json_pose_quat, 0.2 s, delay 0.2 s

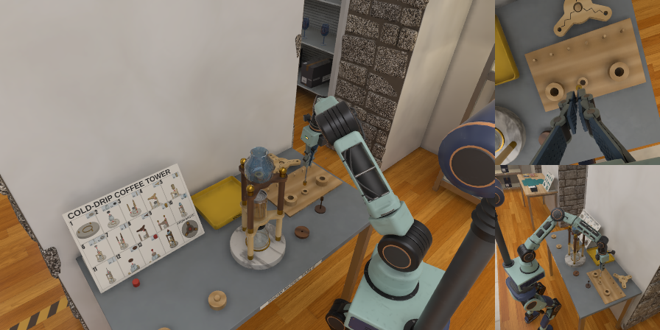R 460 -380 954, 14 -5 -99, -37 -93 0, 5. Base. Camera 62 721 1846, 42 -66 -62, -85 -53 -1
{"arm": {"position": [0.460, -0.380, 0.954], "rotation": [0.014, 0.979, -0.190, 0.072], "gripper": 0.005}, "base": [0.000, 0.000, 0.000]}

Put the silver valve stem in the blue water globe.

{"arm": {"position": [0.459, -0.327, 1.041], "rotation": [0.014, 0.981, -0.179, 0.070], "gripper": 0.000}}
